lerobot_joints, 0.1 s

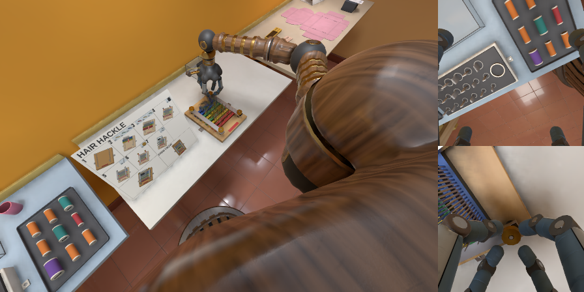R joints 57 78 -96 85 78 -83 89, 733 -414 75, 0 0 -100, 51 -86 0, 38, tips 0 -29 179, 28 0 179, 0 29 178, -29 0 179. L joints 104 91 -76 118 97 -101 135, 413 621 336, 0 0 -100, 50 -87 0, 195, tips 0 110 179, 110 0 179, 0 -110 179, -110 0 179. Torso joints 340. Base. Camera 89 -36 766, 40 -27 -88, -56 -83 0
{"right_j1.pos": 56.5, "right_j2.pos": 77.8, "right_j3.pos": -96.1, "right_j4.pos": 84.8, "right_j5.pos": 78.4, "right_j6.pos": -82.9, "right_j7.pos": 88.8, "right_grip.pos": 19, "right_thumb_x.pos": 0.0, "right_thumb_y.pos": -28.7, "right_thumb_z.pos": 178.6, "right_index_x.pos": 28.3, "right_index_y.pos": 0.1, "right_index_z.pos": 178.7, "right_middle_x.pos": 0.0, "right_middle_y.pos": 28.6, "right_middle_z.pos": 178.5, "right_ring_x.pos": -28.9, "right_ring_y.pos": 0.0, "right_ring_z.pos": 179.2, "left_j1.pos": 104.4, "left_j2.pos": 90.5, "left_j3.pos": -76.4, "left_j4.pos": 118.4, "left_j5.pos": 97.1, "left_j6.pos": -101.4, "left_j7.pos": 134.7, "left_grip.pos": 100, "left_thumb_x.pos": 0.0, "left_thumb_y.pos": 109.7, "left_thumb_z.pos": 178.8, "left_index_x.pos": 109.8, "left_index_y.pos": 0.0, "left_index_z.pos": 178.8, "left_middle_x.pos": 0.0, "left_middle_y.pos": -109.8, "left_middle_z.pos": 178.8, "left_ring_x.pos": -109.8, "left_ring_y.pos": 0.0, "left_ring_z.pos": 178.8, "t1.pos": 340.1, "forward.pos": 0.0, "left.pos": 0.0, "turn_left.pos": 0.0}

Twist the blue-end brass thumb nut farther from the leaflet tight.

{"right_j1.pos": 56.3, "right_j2.pos": 77.1, "right_j3.pos": -96.4, "right_j4.pos": 84.3, "right_j5.pos": 77.7, "right_j6.pos": -82.4, "right_j7.pos": 88.6, "right_grip.pos": 19, "right_thumb_x.pos": 0.0, "right_thumb_y.pos": -28.8, "right_thumb_z.pos": 178.6, "right_index_x.pos": 28.7, "right_index_y.pos": 0.2, "right_index_z.pos": 178.9, "right_middle_x.pos": 0.0, "right_middle_y.pos": 28.8, "right_middle_z.pos": 178.5, "right_ring_x.pos": -28.9, "right_ring_y.pos": -0.1, "right_ring_z.pos": 179.2, "left_j1.pos": 104.4, "left_j2.pos": 90.5, "left_j3.pos": -76.4, "left_j4.pos": 118.4, "left_j5.pos": 97.1, "left_j6.pos": -101.4, "left_j7.pos": 134.7, "left_grip.pos": 100, "left_thumb_x.pos": 0.0, "left_thumb_y.pos": 109.7, "left_thumb_z.pos": 178.8, "left_index_x.pos": 109.8, "left_index_y.pos": 0.0, "left_index_z.pos": 178.8, "left_middle_x.pos": 0.0, "left_middle_y.pos": -109.8, "left_middle_z.pos": 178.8, "left_ring_x.pos": -109.8, "left_ring_y.pos": 0.0, "left_ring_z.pos": 178.8, "t1.pos": 340.1, "forward.pos": 0.0, "left.pos": -0.1, "turn_left.pos": 0.0}
